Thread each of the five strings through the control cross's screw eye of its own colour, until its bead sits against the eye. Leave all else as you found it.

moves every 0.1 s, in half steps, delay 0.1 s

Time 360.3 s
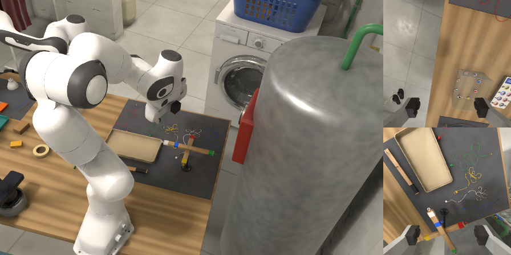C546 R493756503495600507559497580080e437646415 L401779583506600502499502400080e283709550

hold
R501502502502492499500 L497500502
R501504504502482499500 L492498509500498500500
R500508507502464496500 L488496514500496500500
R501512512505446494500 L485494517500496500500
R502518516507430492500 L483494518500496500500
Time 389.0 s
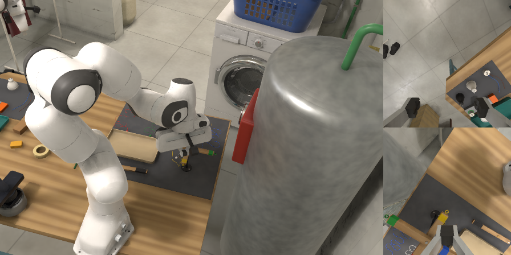C546 R512766463508596475408498462000e435646414 L314756633504600505556502417080e238698536

hold
hold
hold
hold
hold
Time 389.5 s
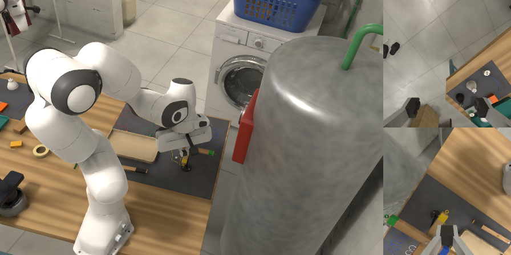C546 R512766463508596475408498462000e435646414 L314756633504600505556502417080e238698536

hold
hold
hold
hold
hold
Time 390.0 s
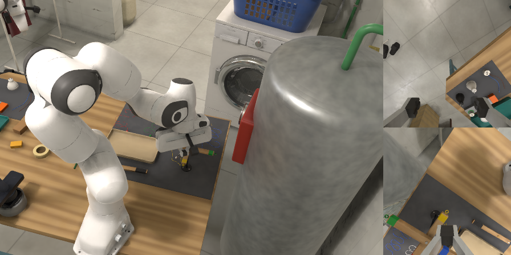C546 R512766463508596475408498462000e435646414 L314756633504600505556502417080e238698536

hold
hold
hold
hold
hold
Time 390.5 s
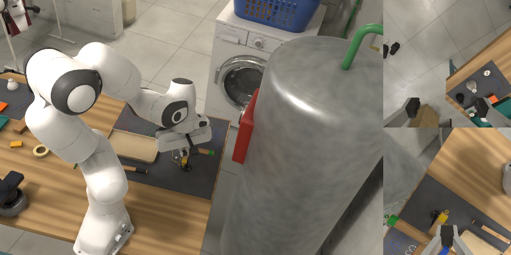C546 R512766463508596475408498462000e435646414 L314756633504600505556502417080e238698536

hold
hold
hold
hold
hold
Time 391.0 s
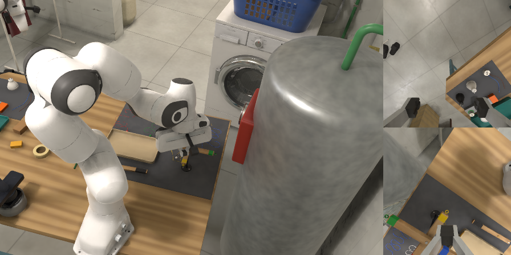C546 R512766463508596475408498462000e435646414 L314756633504600505556502417080e238698536

hold
hold
hold
hold
hold
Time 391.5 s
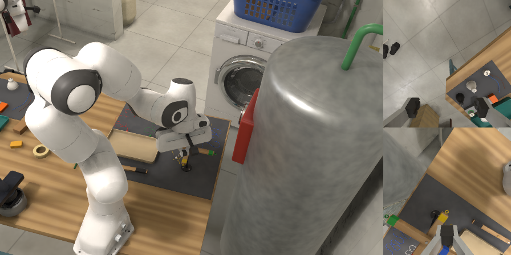C546 R512766463508596475408498462000e435646414 L314756633504600505556502417080e238698536

hold
hold
hold
hold
hold
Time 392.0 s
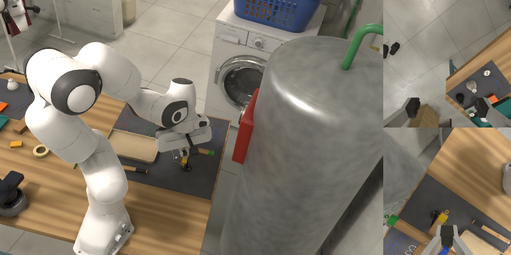C546 R512766463508596475408498462000e435646414 L314756633504600505556502417080e238698536

hold
hold
hold
hold
hold
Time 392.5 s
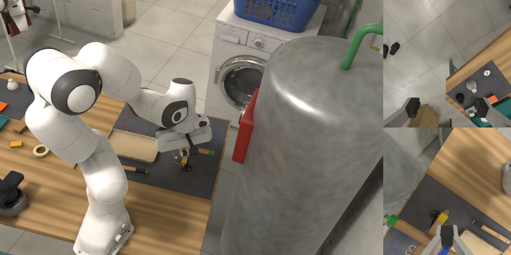C546 R512766463508596475408498462000e435646414 L314756633504600505556502417080e238698536

hold
hold
hold
hold
hold
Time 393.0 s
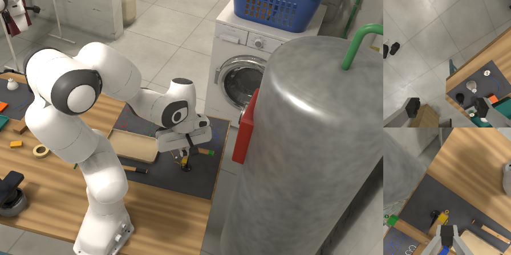C546 R512766463508596475408498462000e435646414 L314756633504600505556502417080e238698536

hold
hold
hold
hold
hold
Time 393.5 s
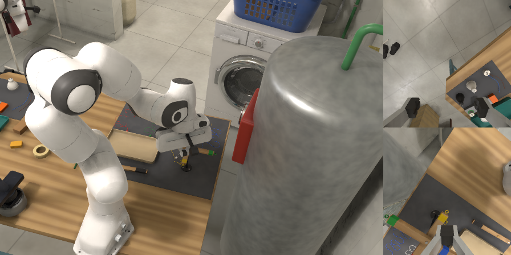C546 R512766463508596475408498462000e435646414 L314756633504600505556502417080e238698536

hold
hold
hold
hold
hold
